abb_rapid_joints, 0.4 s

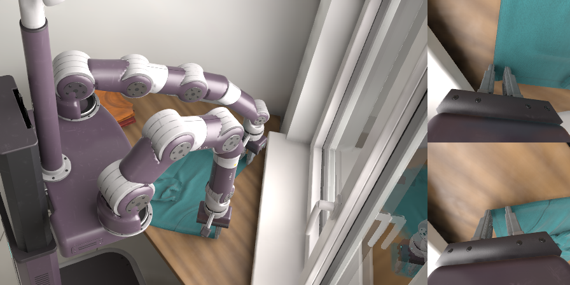R joints -8 41 60 78 -10 1 -38, 353 -148 27, 0 0 -100, -82 57 0, 30. L joints -13 96 -4 39 0 48 39, 591 68 27, 0 0 -100, -44 90 0, 21. Torso joints 761. Base. Camera -235 -942 1604, 36 53 -76, 89 -44 12
T_ROB_R: MoveAbsJ [-8.2,40.9,59.7,78.1,-9.6,1.4,-37.7], vmax, fine, tool0;
T_ROB_R: g_MoveTo 30.2;
T_ROB_L: MoveAbsJ [-12.8,96.4,-3.9,38.9,0.0,48.2,39.0], vmax, fine, tool0;
T_ROB_L: g_MoveTo 21.0;
Set_torso [760.8];
Set_base [0.0,0.0,0.0];

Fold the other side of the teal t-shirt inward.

T_ROB_R: MoveAbsJ [-8.2,41.1,60.5,77.0,-10.0,1.4,-37.3], vmax, fine, tool0;
T_ROB_L: MoveAbsJ [-12.8,97.4,-4.1,37.8,0.0,48.3,39.0], vmax, fine, tool0;
